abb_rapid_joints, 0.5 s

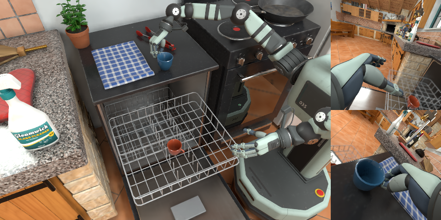R joints 145 43 -13 50 -30 -57 -24, 569 -501 901, 9 20 -98, 97 21 13, 0, tips 11 36 104, 18 42 104, 7 46 105, -9 36 47. L joints 138 26 59 138 52 50 67, 483 20 868, 47 -77 -43, -87 -48 -10, 81, tips 13 10 103, 18 -89 104, 3 -89 105, -11 -90 102. Torso joints 470. Camera 868 339 1500, -24 -63 -74, -92 39 -3
T_ROB_R: MoveAbsJ [145.5,43.2,-13.1,50.3,-30.5,-57.0,-23.6], vmax, fine, tool0;
T_ROB_R: g_MoveTo 0.0;
T_ROB_R: Set_thumb [11.2,35.7,103.8];
T_ROB_R: Set_index [17.8,41.8,103.7];
T_ROB_R: Set_middle [7.1,45.6,105.2];
T_ROB_R: Set_ring [-8.6,36.1,46.7];
T_ROB_L: MoveAbsJ [138.2,26.4,59.4,138.4,51.8,49.6,66.9], vmax, fine, tool0;
T_ROB_L: g_MoveTo 80.6;
T_ROB_L: Set_thumb [12.6,10.3,103.3];
T_ROB_L: Set_index [17.8,-89.0,104.3];
T_ROB_L: Set_middle [3.4,-89.5,105.3];
T_ROB_L: Set_ring [-10.6,-90.1,102.1];
Set_torso [469.7];

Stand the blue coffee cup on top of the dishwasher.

T_ROB_R: MoveAbsJ [145.2,43.5,-13.9,51.6,-30.8,-55.4,-24.2], vmax, fine, tool0;
T_ROB_R: Set_thumb [14.4,56.1,94.6];
T_ROB_R: Set_index [16.3,32.7,99.0];
T_ROB_R: Set_middle [3.9,31.5,97.1];
